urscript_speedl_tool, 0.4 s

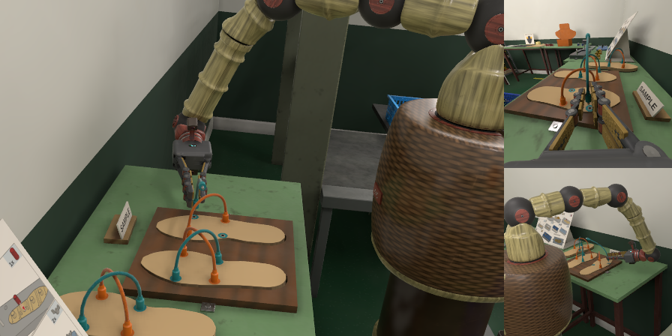R -76 520 1001, 17 22 -96, -98 -1 -18, 12. Camera 589, 4 41 91, 100 -9 0

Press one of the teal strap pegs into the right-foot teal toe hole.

speedl(in_tool([-0.021, 0.006, 0.010, -0.02, 0.00, 0.01]), a=5)
rq_move(255)
